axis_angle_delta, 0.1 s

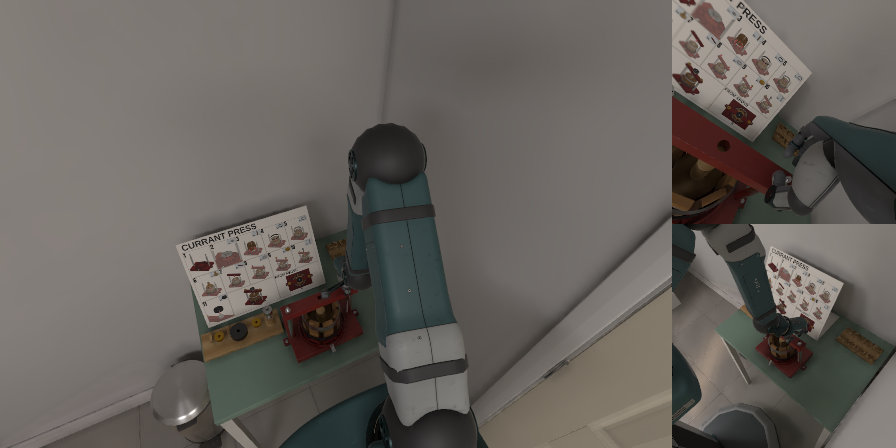R 498 -80 203, 0 -4 -100, 99 -15 0, 13, tips 17 27 107, 17 66 108, 6 43 74. Base. Camera 13 142 1014, 64 -26 -72, -38 -93 0

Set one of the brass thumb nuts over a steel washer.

position: 0.7 3.0 0.2; rotation: -0.33 0.04 0.94 8.6; gripper: 1.3; thumb: 0.0 0.0 -0.1; index: 0.0 0.0 0.0; middle: 0.0 0.0 0.0
base: 0.0 0.0 0.0
